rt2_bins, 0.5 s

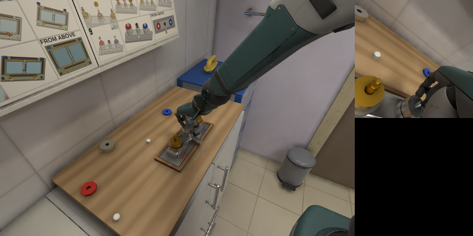R 508 -216 114, -2 -4 -100, 92 -40 0, 25, tips 16 19 106, 16 75 108, 6 43 74. Base. Camera 268 228 553, 43 -67 -61, -85 -52 -2

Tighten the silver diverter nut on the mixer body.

0 128 128 127 128 128 128 206 129 131 128 129 124 128 128 128 128 128 128 128
